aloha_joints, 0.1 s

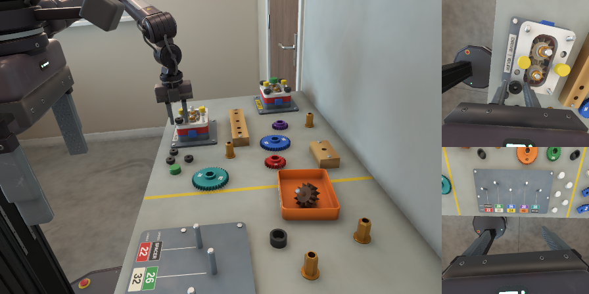R joints 14 136 -9 117 -74 44 113, 339 -437 314, 0 0 -100, 0 -100 0, 110. L joints 110 43 -122 113 -68 6 -113, 435 189 86, 0 0 -100, 100 0 0, 34. Torso joints 766. Base. Camera 483 -712 470, 8 87 -49, 99 -14 -9
[1.925, 0.744, -2.136, 1.968, -1.181, 0.113, -1.970, 0.31, 0.246, 2.382, -0.160, 2.035, -1.298, 0.760, 1.972, 1.00, 0.766, 0.000, 0.000, 0.000]

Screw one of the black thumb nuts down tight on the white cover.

[1.884, 0.761, -2.084, 1.962, -1.219, 0.096, -1.476, 0.31, 0.247, 2.381, -0.161, 2.037, -1.297, 0.758, 1.974, 1.00, 0.766, 0.000, 0.000, 0.000]
